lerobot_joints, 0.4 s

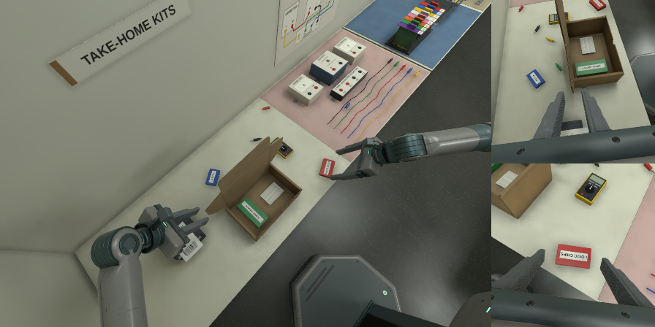R joints 19 62 -41 130 40 -65 34, 513 -301 65, 48 20 -85, 39 -92 0, 107. L joints 68 40 -61 77 99 -81 -59, 702 205 204, 0 -56 -83, -100 0 0, 32. Torso joints 754. Base. Camera 483 179 867, 33 -27 -90, -71 -70 -5
{"right_j1.pos": 18.6, "right_j2.pos": 62.3, "right_j3.pos": -41.4, "right_j4.pos": 130.0, "right_j5.pos": 40.1, "right_j6.pos": -65.4, "right_j7.pos": 34.0, "right_grip.pos": 84, "left_j1.pos": 67.9, "left_j2.pos": 40.5, "left_j3.pos": -60.9, "left_j4.pos": 77.5, "left_j5.pos": 99.3, "left_j6.pos": -81.4, "left_j7.pos": -58.6, "left_grip.pos": 25, "t1.pos": 754.2, "forward.pos": 0.0, "left.pos": 0.0, "turn_left.pos": 0.0}

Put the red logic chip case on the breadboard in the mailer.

{"right_j1.pos": 17.5, "right_j2.pos": 63.0, "right_j3.pos": -41.5, "right_j4.pos": 129.6, "right_j5.pos": 39.7, "right_j6.pos": -64.2, "right_j7.pos": 33.9, "right_grip.pos": 84, "left_j1.pos": 67.9, "left_j2.pos": 40.5, "left_j3.pos": -60.9, "left_j4.pos": 77.5, "left_j5.pos": 99.2, "left_j6.pos": -81.4, "left_j7.pos": -58.6, "left_grip.pos": 25, "t1.pos": 754.2, "forward.pos": 0.1, "left.pos": 0.1, "turn_left.pos": 0.0}
